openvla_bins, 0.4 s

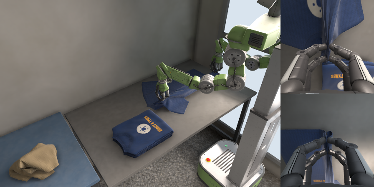R 654 -198 1838, 6 79 61, 58 47 -67, 0, tips 18 -10 144, 18 7 143, -18 9 144, -18 -8 143. L 163 36 1578, 6 80 60, 58 46 -67, 2, tips 19 11 144, 18 -8 143, -18 -8 143, -18 9 143. Base. Camera 1106, -6 -79 -60

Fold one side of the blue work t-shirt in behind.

116 100 127 128 128 128 0 128 128 128 128 128 128 128 128 128 128 128 128 115 99 126 128 128 128 0 128 128 128 128 128 128 128 128 128 128 128 128 128 128 128
